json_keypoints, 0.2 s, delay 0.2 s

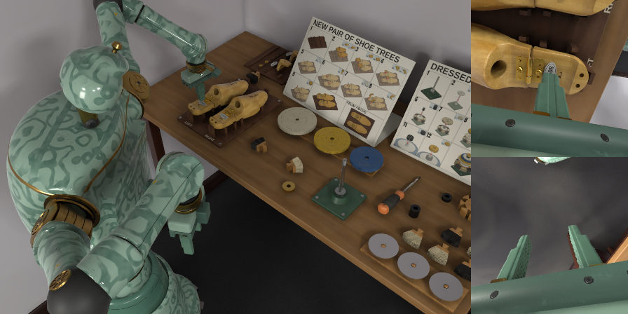R 338 -186 1120, -1 0 -100, 7 100 0, 53. L 204 537 942, 0 0 -100, -67 -74 0, 0. Base. Camera 563 -780 1982, -13 70 -71, 99 13 -6
{"right": {"points": [339.1, -185.8, 1239.7, 335.2, -221.8, 1119.7, 340.6, -149.4, 1119.7]}, "left": {"points": [203.8, 536.9, 1062.0, 197.6, 529.4, 941.9, 210.9, 544.3, 942.0]}, "base": [0.0, 0.0, 0.000]}

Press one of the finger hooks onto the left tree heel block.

{"right": {"points": [339.2, -185.7, 1239.6, 335.3, -221.8, 1119.6, 340.7, -149.3, 1119.6]}, "left": {"points": [227.8, 560.9, 1085.6, 212.8, 552.9, 965.5, 244.8, 567.3, 965.7]}, "base": [-0.1, -0.2, 0.000]}
